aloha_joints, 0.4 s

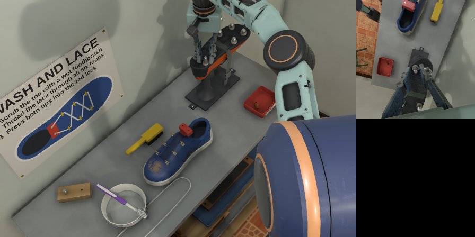R joints 46 69 64 46 -57 87 45, 632 -293 222, 0 0 -100, 79 62 0, 24. Torso joints 393. Base. Camera -73 336 1132, 50 -35 -79, -65 -76 -7
[0.810, 1.208, 1.109, 0.799, -0.993, 1.522, 0.793, 0.18, 0.393, 0.000, 0.000, 0.000]

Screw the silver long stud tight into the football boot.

[0.829, 1.245, 1.215, 0.804, -1.093, 1.557, -0.097, 0.18, 0.392, 0.000, 0.000, 0.000]
